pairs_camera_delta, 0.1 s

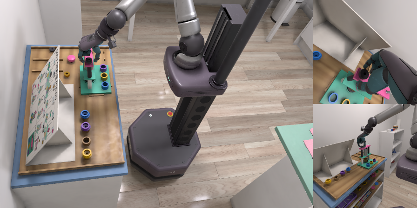R -299 -195 1200, -16 57 81, -96 9 -26, 23, tips 15 20 124, 15 73 125, 7 43 74, -10 40 66, -21 39 60. Base. Camera 1116, 17 -58 -79

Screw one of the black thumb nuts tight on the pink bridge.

position x=-2 y=-2 z=-1 rotation rx=+3.4 ry=-14.8 rz=-19.9 grip=+1 thumb thumb_x=+0 thumb_y=-1 thumb_z=+0 index index_x=+0 index_y=+0 index_z=+0 middle middle_x=+0 middle_y=+0 middle_z=+0 ring ring_x=+0 ring_y=+0 ring_z=-1 little little_x=+1 little_y=+0 little_z=+0 | base forward=+0 left=+0 turn_left=+0.0
